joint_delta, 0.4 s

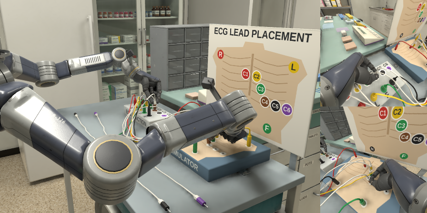R joints 48 69 -65 55 103 -65 -5, 636 -239 72, -12 64 -76, 98 21 2, 0, tips 13 42 123, 17 51 125, 7 45 63, -10 43 56, -22 41 51. L joints 36 71 -66 57 95 -60 6, 655 138 80, -16 -59 -80, -97 25 1, 0, tips 16 -36 125, 16 -56 126, 7 -45 63, -10 -43 56, -22 -42 51. Torso joints 527. Base. Camera 108 -844 422, 48 82 -31, 86 -51 -1

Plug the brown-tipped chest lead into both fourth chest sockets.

R501505497509495500513501t502491502i499509501m499499508r500498504l500499505 L502502499506497497506500t500498499i501501499m499502507r500502507l501501503 B500500500
